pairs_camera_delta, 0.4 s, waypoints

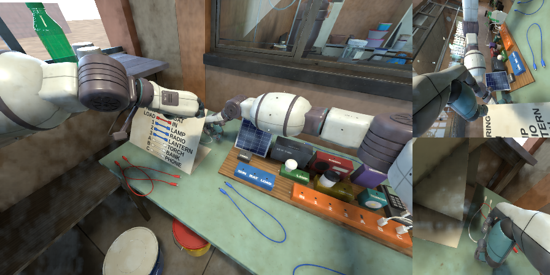R 30 -6 820, 0 75 66, -73 -45 51, 9, tips 24 37 133, 26 79 136, 9 54 93. L -50 -74 494, 15 5 99, -99 4 15, 11, tips 22 -36 153, 24 -81 155, 9 -54 92. Base. Camera 576, 0 -75 -66

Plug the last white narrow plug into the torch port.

R: position x=+0 y=+34 z=+29 rotation rx=+0.6 ry=+0.3 rz=+0.8 grip=-1 thumb thumb_x=+0 thumb_y=+0 thumb_z=-1 index index_x=+0 index_y=+0 index_z=+0 middle middle_x=-1 middle_y=+0 middle_z=+0 | L: position x=+0 y=+0 z=+0 grip=+1 thumb thumb_x=+0 thumb_y=+0 thumb_z=+0 index index_x=+0 index_y=+0 index_z=+0 middle middle_x=+0 middle_y=+0 middle_z=+0 | base forward=+0 left=+0 turn_left=+0.0
